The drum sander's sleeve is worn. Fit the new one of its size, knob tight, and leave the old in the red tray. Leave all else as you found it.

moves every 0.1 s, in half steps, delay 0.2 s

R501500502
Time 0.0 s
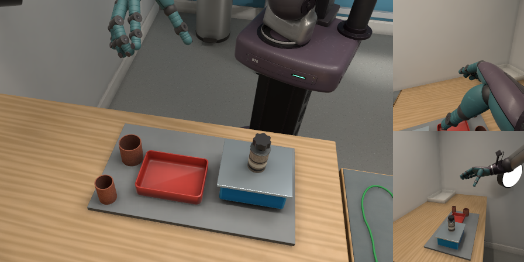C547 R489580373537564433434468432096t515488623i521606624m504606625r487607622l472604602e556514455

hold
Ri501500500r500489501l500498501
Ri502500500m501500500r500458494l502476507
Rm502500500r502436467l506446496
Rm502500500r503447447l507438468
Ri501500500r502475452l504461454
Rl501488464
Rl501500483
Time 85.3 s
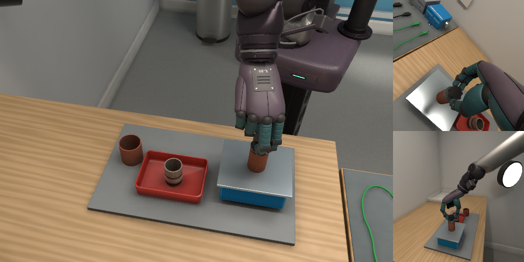C547 R532616355501600502500502400024t514527624i524566625m506565625r490542556l478542551e551515451

R504500502498558501500
R506500501498562501500
R506500501498570501500
R504500502498574501500e522500480
R503500501499578503500
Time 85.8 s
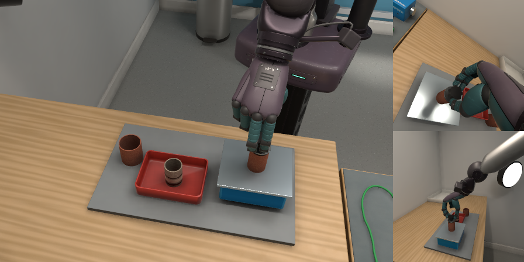C547 R532616355501600501459501409024t514527624i524566625m506565625r490543556l478542551e558514452

R503500501499590503500
R502500499499612503500e533512431
R502500499499634503500
R502500499501646502500
R502498499502652503500
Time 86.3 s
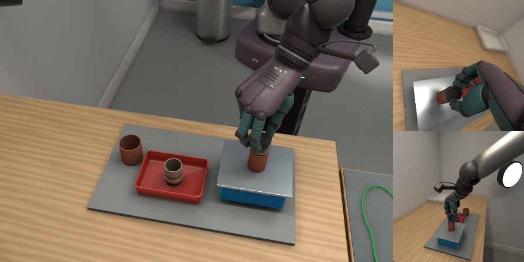C547 R532616355502600500418501443024t515527624i524567625m506565625r490543556l478542551e561514446

R502498499502654503500t505513496i499492498
R502500499501654502500
R502500499501654502500
R502500499503654501500
R502500499502654499500
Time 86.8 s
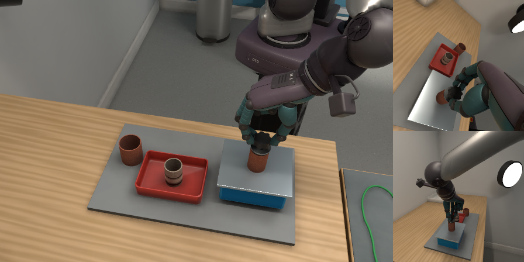C547 R532617355500600499407501537024t515527624i524566625m506565625r490543556l478542551e569521425

R500498500502646499500
R500498500502632499500
R498498501502606499500t503507499i499496499m500497499
R498498501502576499500t499500500i500499500m500500501
Rt500498500i500502500m500502500
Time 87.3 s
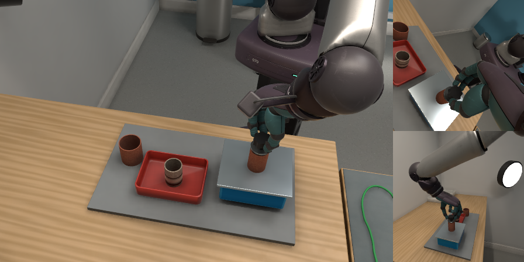C547 R533617355499600499480501598024t515527624i524566625m506565625r490543556l478542551e568531406

R498498501500512500500t500496500i500504500m500504500
R498500501500480500500t501495500i500506500m500507499r500499502l500499501
R499500503500446500500t501495500i500505500m500508500r500498504l501497503
R501500504500414500500t500498500m500505500r500499503l501498505
R501498504500384500500r500499506
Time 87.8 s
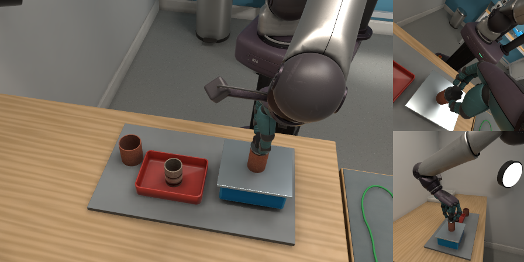C547 R532617355499600500509500600032t515523624i524570625m506569625r490543556l478542551e565534403

R499498503500364500500l500500502
R501496502500352500500m500499500r500499505l500501503
R501496502500346500500
R501496502501344502500r500500502l500500503
R501498502501344502500r500500501
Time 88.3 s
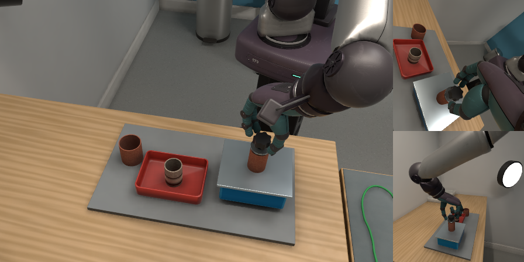C547 R532617355500600499442501581038t515521624i524573625m506574625r490541564l478539556e570528412

R501498502499344503500
R502498503498344501500
R502498503498344501500
R503498505498356501500
R502498503498378501500
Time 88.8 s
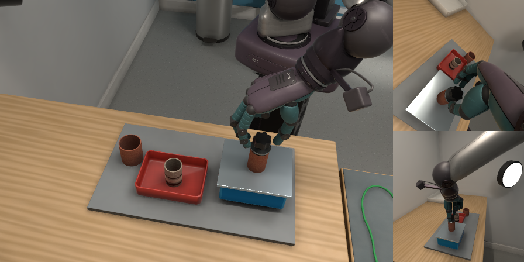C547 R532617355501600500400501493037t515521624i524573625m506573625r490540566l478539559e566517434

R502498503498400501500
R499498503497412499500
R499498503497422499500e476496529
R495498503497430499500
R496496501498436501500
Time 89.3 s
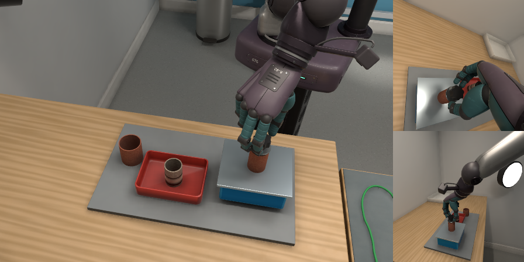C547 R533617355501600501436502423037t515521624i524573625m506573625r490540566l478539559e561514449

R496496501498438501500
R498498501498440501500e472502502
R498498501498436501500
R498498501497428499500
R498496501497418499500
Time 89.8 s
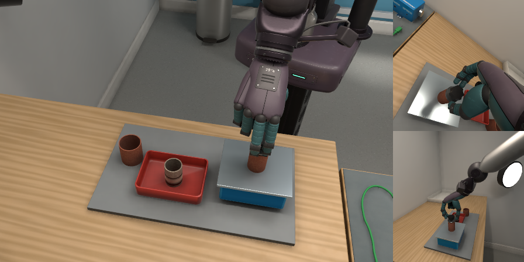C547 R533617355501600501474502403037t515521624i524573625m506573625r490540566l478539559e557514451

R499496498496412498500e435510479
R499496498497394499500
R500496500499374498500
R498496501499358498500
R498498501499350498500
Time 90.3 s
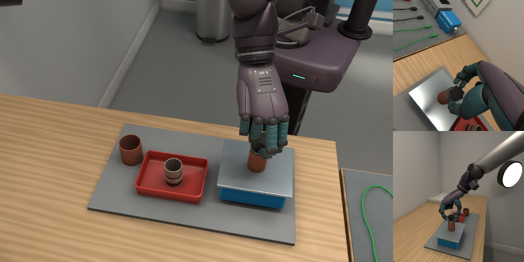C547 R533617355500600501526501403037t515521624i524573625m506573625r490540566l478539559e547515449

R498500504499346498500
R496502505501346497500
R496502505502346499500
R496502505503346501500
R498502504501346502500
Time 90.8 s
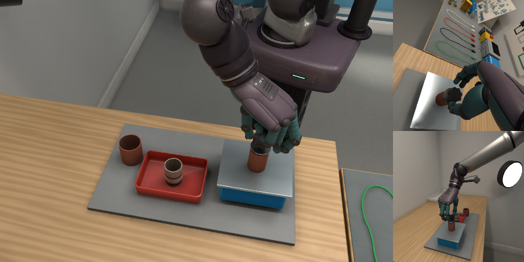C547 R533616355500600500594500466037t515521624i524573625m506573625r490540566l478539559e526524436

R498500501501346502500t500504500i500496500m500496500
R498500501501358502500t500503500i500497500m500498500
R498500501502376503500t500505500m500498500r500500499l501500500
R498500501502406503500i500495500m500496500r500500501l501500501
R499500503502436503500t500503500r500500501
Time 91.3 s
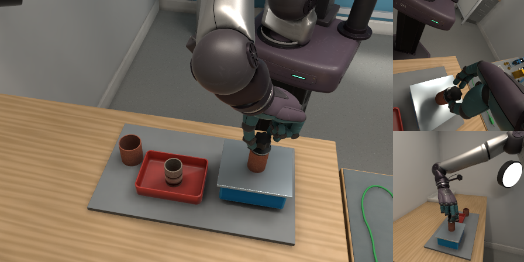C547 R533616355501600499579500561032t515523624i524570625m506571625r490540566l478539559e517537419

R499500503502464503500t500499500i500495500m500496500
Ri499500500m500496500
Ri500501500m500496500r500500499
Rt500504500i500498500m500499500
Rt501510498i500495499m500498499r500500497l500500498
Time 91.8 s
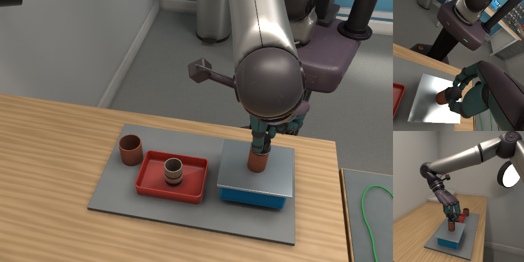C547 R533616355500600500545500589028t515524624i524567626m506566625r490540567l479539560e518540413

Rt500509499r500500497
Rt500509498i499495498m500497498r500500497l501500497
Rr500500497
R499500503500504500500t501510498i499493499m500495499r500500497l501500498
R499498503500510500500r500500497l500500498
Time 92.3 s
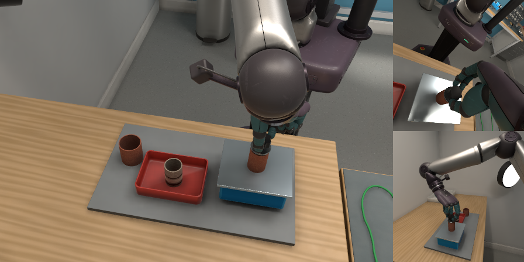C547 R532617355499600500545500589025t515526624i524566625m506565625r490540563l479540557e519540412

R499498503500528500500r500500497l500500498
R498500501500554500500
R499500503500584500500i499494498r500501497l500501498
R499500503500614500500
R499500503500634500500t503512497m500495498r500501498l500501498
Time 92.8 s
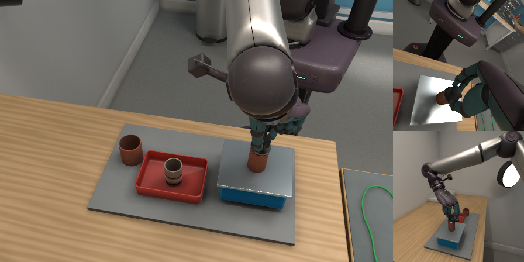C547 R533617355499600501559500581024t514526624i524565626m506565625r490540560l479540554e518539413

R499500503499648498500t503514497i499493498r500501498l500501498
R499500503499652498500t504515496m500494498e535432597
R499500503499654498500m500495498r499501499
R499498503499654498500r499502499
R499498503500656500500
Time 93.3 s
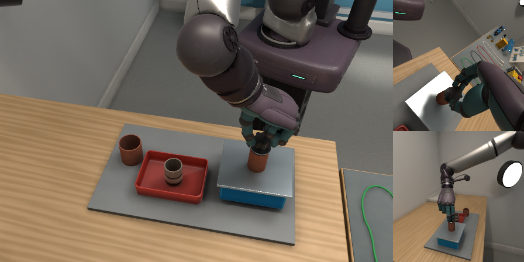C547 R533617355499600501600501506024t514525624i524565625m506564625r490541556l478541551e518531427

R501500504500656500500
R501500504498656501500
R501500504498646501500
R501498504497628499500
R502500506498610501500t506515496
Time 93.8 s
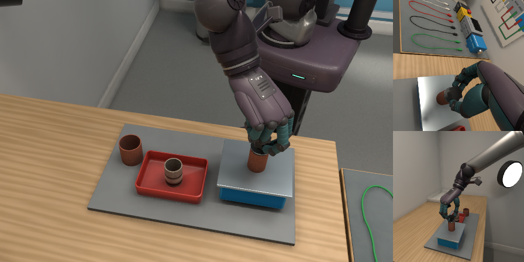C547 R532617355500600502558501418024t513525624i524564625m506564625r490543556l478541551e536519443

R502500506498596501500
R503500505498584501500
R503498505498572501500
R505498504498564501500e541498506
R504500502498560501500i498491498
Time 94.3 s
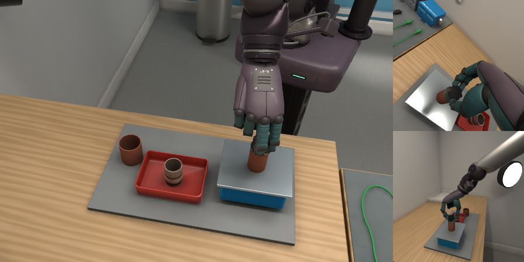C547 R532617355501600501491501400024t515527624i524566625m506565625r490543556l478541551e552514451

R506500501498560501500
R504500502500564500500e527500493
R504500502500570500500
R504500502501574502500
R503498501499580503500e524504469
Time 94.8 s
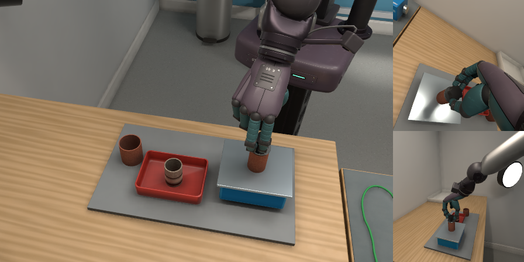C547 R532617355502600500453501412024t515527624i524566626m506565625r490543556l478541551e558514452

R503498501499596503500
R503498501499618503500
R503498501499638503500
R503498501499648503500
R503498501501652502500
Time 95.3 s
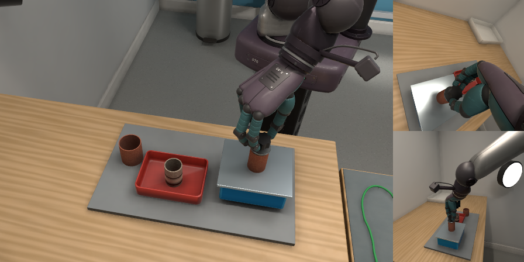C547 R532617355502600500411501455024t515527624i524566626m506565625r490543556l478541551e563515445

R502498499501654502500
R502500499503654501500
R502500499503654501500
R502500499502654499500
R502498499502652499500
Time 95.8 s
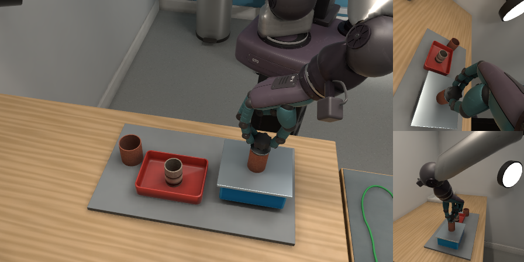C547 R532617355500600498414501551024t515526624i524565626m506565625r490543556l478541551e570522423

R500498500502642499500
R500498500502626499500t504512498i499492498m500495499
R500498500502596499500t502505499i500497499m500498499
R498498501502566499500t500499500i500501500m500501500
R498500501502532499500t500497500i500503500m500503500
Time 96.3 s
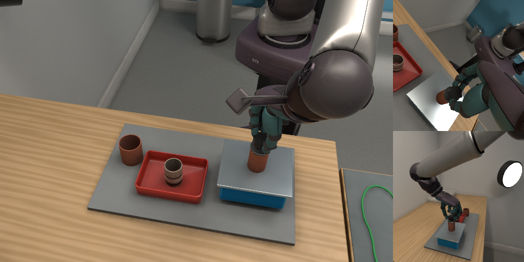C547 R533617355499600499491500600024t515526624i524566626m506565625r490543556l478541551e568532405

R498498501499504498500t500495500i499504500m500504500
R499500503499468498500t501494500i499508500m500507500r500499504l500499502
R499498503499436498500t500497500i500505500m500506500l501498505
R502498503500402500500r500498507l500499504
R499498503500378500500m500501500r500500504
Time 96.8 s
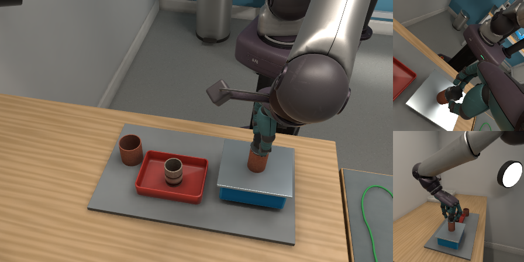C547 R532617355500600500503500600036t515521624i523572626m506571625r490542558l478541552e566534403

R499498503500360500500r500501503l500500502
R499498503500352500500r500500502
R501498502499346503500r500500502
R501498502499346503500l501500502
R501498502499344503500r500499501
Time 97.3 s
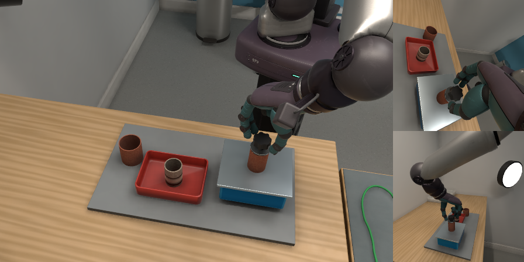C547 R532617355501600499429501570038t515520624i524574626m506574625r490542564l478540557e571527413

R501498502500346500500r500499501
R502498503500346500500l500500501
R502498503498348501500r500499501l500499501
R503498505498364501500
R503498505498384501500
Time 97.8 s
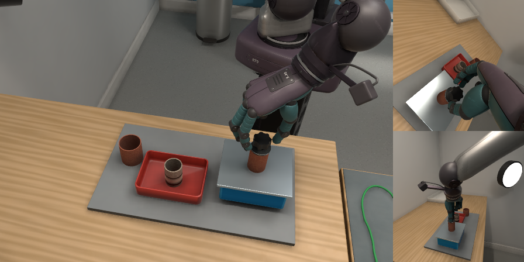C547 R532617355501600500403501477038t515520624i524574626m506574625r490541565l479540559e567517436

R501498504497404499500
R499498503497416499500
R497496502497426499500e477496526
R497496502496432501500
R496496501497436502500
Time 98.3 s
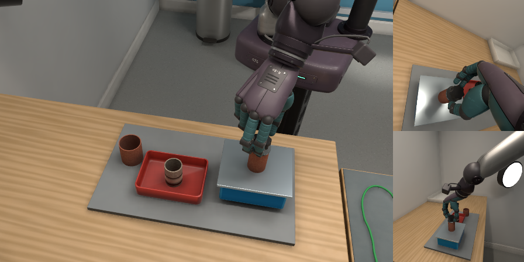C547 R533617355501600501443502418038t515520624i524574626m506574625r490540566l478539560e561514449

R496496501498438501500
R496498501498440501500e470502499
R498498501500436500500
R498498501497428499500e448504492
R500496500497418499500
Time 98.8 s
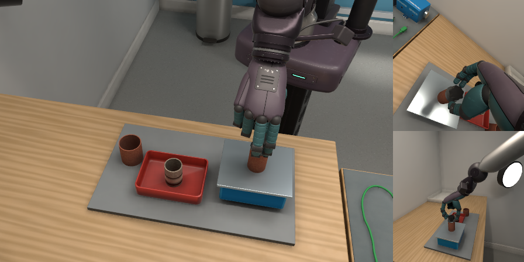C547 R533617355501600501480502402038t515520624i524574626m506574625r490540566l478539560e557514451

R500496500496410498500
R500496500496392498500
R500496500499372498500
R498498501499358498500
R497498502499350498500
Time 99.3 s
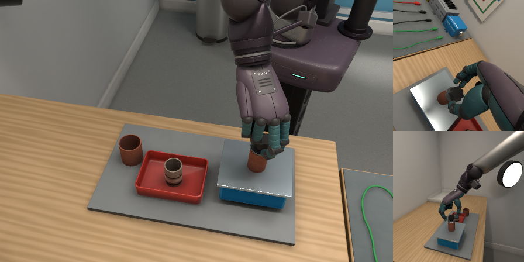C547 R533617355500600501537501407038t515520624i524574626m506574625r490540566l478539560e546515448

R495500503499348498500
R496500505500346500500
R496502505502346499500
R498502504503346501500
R497502502503346501500
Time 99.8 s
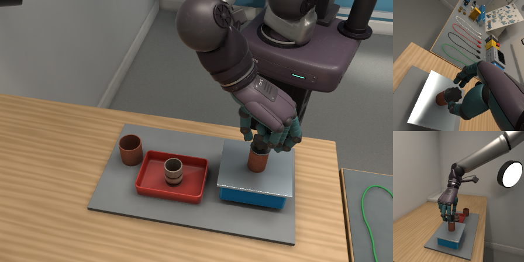C547 R533617355500600500598500479038t515520624i524574626m506574625r490540566l478539560e525524435

R497502502501350502500t500506500i500493499m500493500
R497500502502362503500t500511500m500489500
R498500501502382503500i500494500
R501500502502414503500t500498500i500496500m500495500
R501500502502442503500i500496501m500500499
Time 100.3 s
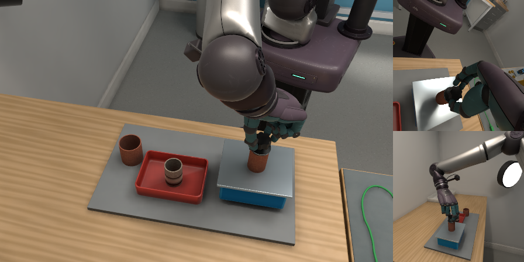C547 R532617355501600499572500569027t515525625i524568625m506566625r490540566l478539560e517536418

Rt499504499i500499500m500498499
Rt500512498i499497499m500496499r500501498l501501499
Rt501516497i499495498m500493498r500500497l501500497
Rt501512498m500494498
Rr500500497l501500497
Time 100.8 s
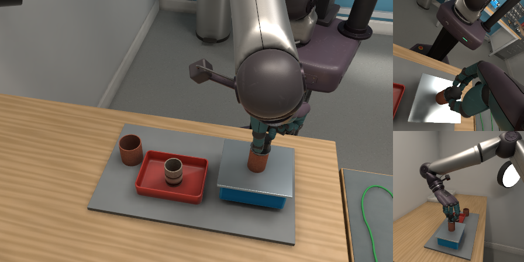C547 R533617355500600500547500589025t515526624i524567626m506565625r490540565l479539559e519539412

Rr500500497l501500497
hold
Rt500512497m500494498r500500497l500500498
R498500504500504500500l500500498
R498500504500512500500r500501497
R498500504500532500500i499494498m499493497l500501498
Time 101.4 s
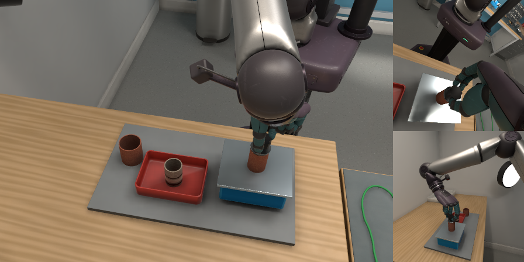C547 R533617355499600500546500589024t515526625i524566625m506564625r490540560l479539554e519539412

R499500503500558500500t501514496r500501498
R499500503500590500500t502515496i499494498m499492497
R499500503499618498500m500492497r500501499l500501499
R499498503499638498500
R499498503499648498500t503515496r499501499l500501499
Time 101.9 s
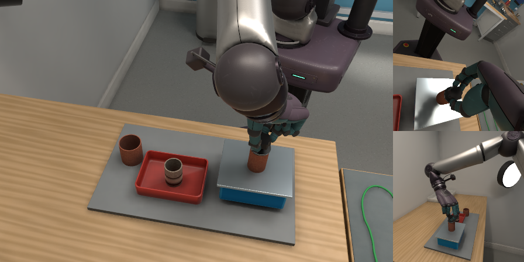C547 R532617355499600501572500570023t514526624i524565625m506564625r490541557l479540552e518538415

R499498503500652500500
R499498503500652500500
R499498503499654498500t504516496r500501499
R501498504499654498500
R501500504497654499500
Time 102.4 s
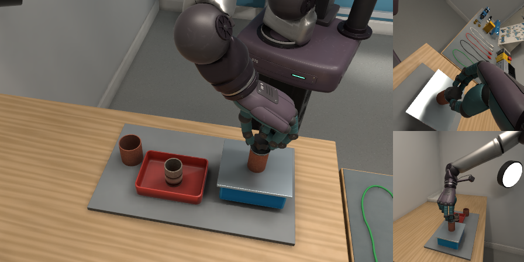C547 R532617355499600501598501481024t513526624i524565625m506564625r490542556l478541551e521528431

R501500504498654501500
R501500504498642501500
R501498504497624499500
R501500504497606499500
R503500505498592501500
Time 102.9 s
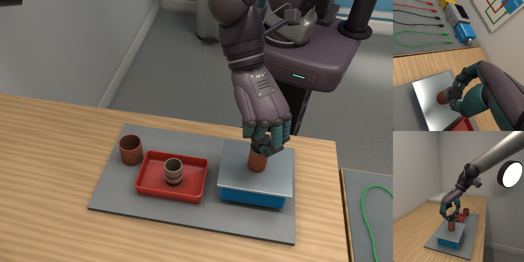C547 R532617355500600502538501408023t513526624i524565625m506564625r490543556l478541551e541517446

R503500505498580501500
R504498502498570501500
R504498502497562499500t505515497m500491497e541498506
R504500502500560500500
R504500502500560500500
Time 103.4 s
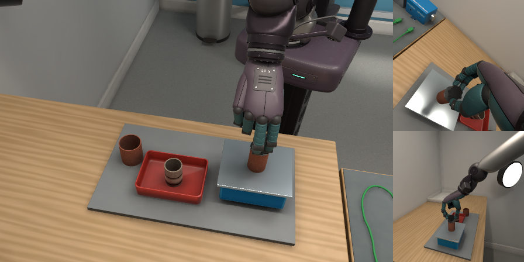C547 R532617355501600501481501402023t514527624i524566625m506565625r490543556l478541551e554514451

R506500501500564500500e526500492
R504500502498570501500
R504500499499574503500
R503498501499580503500
R502498499499600503500e526508446
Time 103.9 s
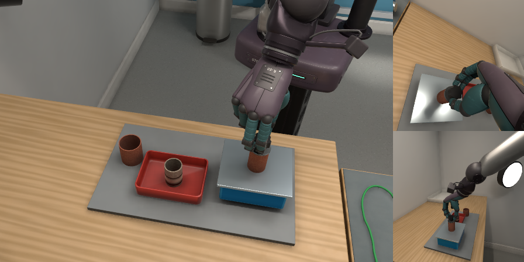C547 R532617355502600501443502418023t515528625i524567625m506565625r490543556l478541551e559514451

R502500499499622503500
R503498498499640503500
R503498498501648504500
R502500499501652504500
R502500499501652502500
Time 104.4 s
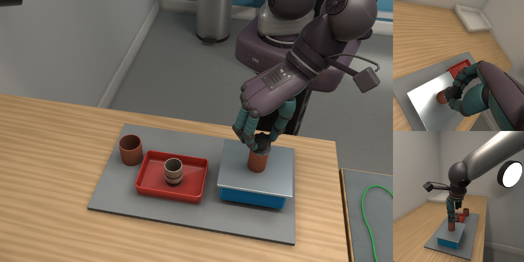C547 R532617356502600499403502476023t515527625i524566625m506564625r490543556l478541551e564516441

R502500499501652502500
R502500499503652501500
R502500499503654501500
R500500500502650499500
R500500500502638499500
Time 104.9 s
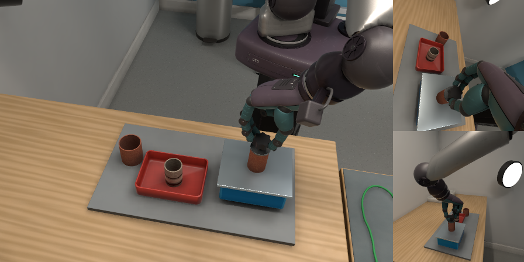C547 R532617355500600499428501569023t515527625i524566625m506564625r490543556l478541551e569524418

R500498500502620499500t503512497i499496499m499493497
R498498501502590499500t501504499i500499500m500498499
R498498501502558499500t500499500i500501500m500501500
R498498501500526500500t500497500i500503500m501503500
R499500503500498500500t501495500i500505500m500505500
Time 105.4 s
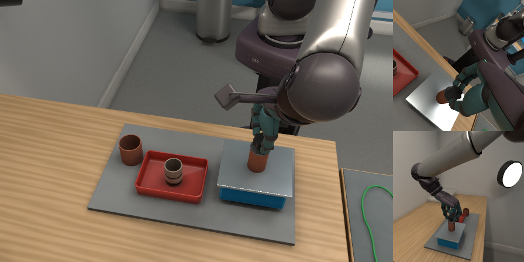C547 R533617355499600499501501600025t515526625i524567625m506565625r490543556l478541551e566533404

R499500503500462500500t501493500i500508500m500508500r500500503l500499504
R499500503500430500500t500495500i500504500m500507500r500499503l500499503
R501498502500398500500t500498500m500504500r500498507l501498506
R501498502500374500500m500501500r500499504l501499503
R499496503500358500500m500499500
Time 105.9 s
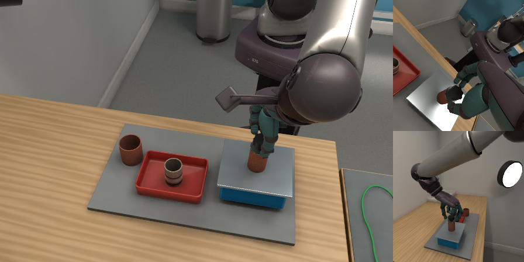C547 R532617355500600499487500599040t515519625i524574625m506574625r490542558l478540554e566533404

R499498503501350502500t500501500r500500502l500500502
R501498502501348502500
R501498502501348502500r500500502
R503498501500346500500r500500502l500500502
R502498503498346501500r500500502
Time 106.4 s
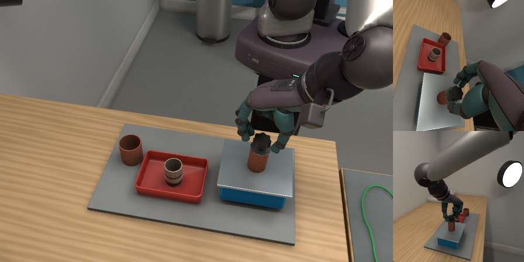C547 R532617355501600499413501550038t515520625i524573625m506573625r490541563l478539558e570524419

R502498503498346501500l501500501
R503498505498350501500r500499501
R503498505498368501500
R503498505498390501500
R501498504497408499500
